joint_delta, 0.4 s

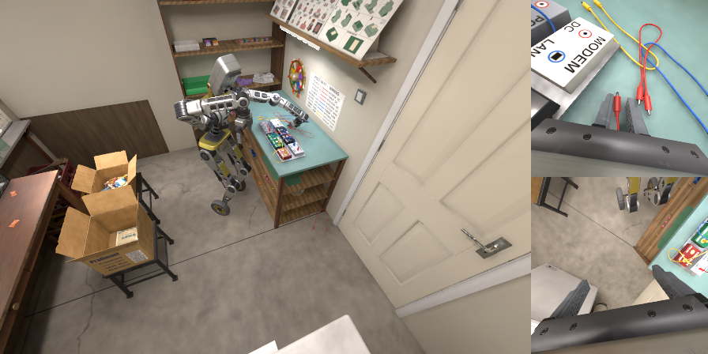R joints -16 135 39 99 -45 96 -147, 370 -283 1192, 0 0 -100, 0 100 0, 110. L joints 79 33 -125 32 -81 102 151, 420 485 817, -65 31 -69, 43 90 -1, 23. Torso joints 395. Base. Camera 834 -1120 1882, -25 63 -73, 92 39 2

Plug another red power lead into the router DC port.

L493487501478501502491500 B500500500
